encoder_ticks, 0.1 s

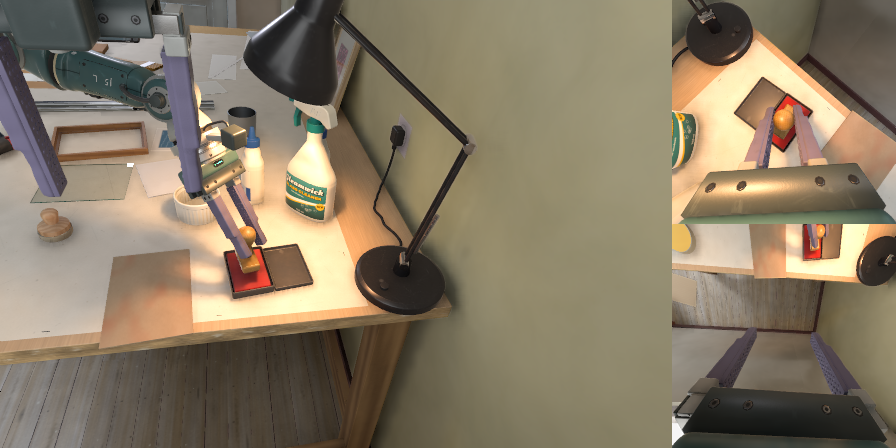R joints 89 6 -84 93 91 -92 143, 293 38 1110, -2 7 -100, 82 57 3, 80. L joints -33 5 15 115 -156 52 -21, 247 262 864, 55 -5 -83, -9 -100 0, 26. Torso joints 696. Camera 515 -137 1272, -26 75 -60, 91 40 11
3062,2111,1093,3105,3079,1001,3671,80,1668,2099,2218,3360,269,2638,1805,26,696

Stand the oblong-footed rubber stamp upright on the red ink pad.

3062,2111,1093,3105,3079,1001,3671,80,1669,2099,2217,3354,270,2633,1804,0,696
